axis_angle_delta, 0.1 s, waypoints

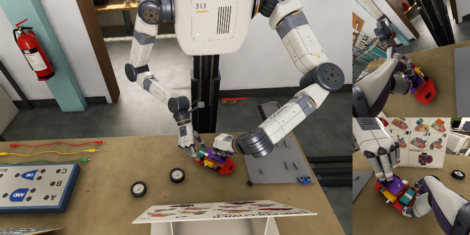R 381 -60 24, 17 51 -84, 96 -27 3, 33, tips 21 15 124, 16 83 125, 6 44 73, -10 40 65, -22 40 58. L 429 24 71, -3 -9 -100, 78 62 -8, 0, tips 10 -50 118, 23 -55 124, 8 -60 125, -10 -41 60, -21 -40 55. Base. Camera 932 -108 771, -72 -5 -70, -1 100 -7

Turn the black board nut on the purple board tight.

right position: -0.2 -0.1 -0.9; rotation: -0.65 0.76 -0.09 1.8; gripper: 3.2; thumb: -0.5 0.0 0.0; index: -0.1 -0.4 0.0; middle: 0.0 0.0 -0.1; ring: 0.0 0.0 0.0; little: 0.0 0.0 0.0
left position: 0.3 0.3 0.6; rotation: 0.49 -0.07 0.87 0.6; gripper: 2.5; thumb: 0.6 2.6 0.7; index: 0.1 -1.0 0.2; middle: -0.2 -0.7 0.0; ring: 0.0 0.1 0.5; little: 0.0 0.0 0.1
base: 0.0 0.1 0.0
